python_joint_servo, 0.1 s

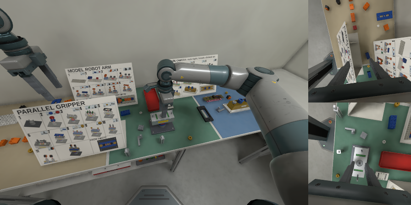R joints 85 24 -85 112 -93 95 -14, 522 -46 136, 0 0 -100, 98 22 0, 40. L joints 113 70 -93 110 -76 105 -36, 502 439 306, 0 0 -100, 98 21 0, 76. Torso joints 732. Base. Head 0 46. Camera 137 2 616, 69 0 -72, 0 -100 0
right.servo_j([1.481, 0.412, -1.482, 1.956, -1.629, 1.653, -0.250])
right.gripper.move(0.040)
left.servo_j([1.971, 1.219, -1.615, 1.926, -1.326, 1.828, -0.622])
left.gripper.move(0.076)
torso.move(0.732)
base.move(0.000, 0.000, 0.000)
head.move(0.000, 0.801)

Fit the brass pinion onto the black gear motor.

right.servo_j([1.540, 0.493, -1.428, 2.051, -1.535, 1.700, -0.203])
left.servo_j([1.971, 1.219, -1.614, 1.928, -1.326, 1.828, -0.619])
